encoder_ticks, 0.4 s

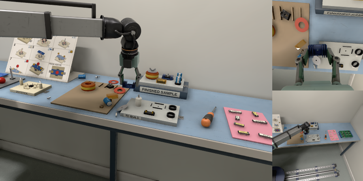R joints -34 89 142 144 11 -83 118, 660 469 101, -2 21 -98, 99 10 0, 55. Torso joints 700. Base. Camera 887 -294 388, -23 90 -38, 96 27 6
1656,3058,142,144,2171,1102,3389,55,700,0,0,2048

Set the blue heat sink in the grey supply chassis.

1717,3042,184,185,2174,1114,3373,45,700,0,0,2048
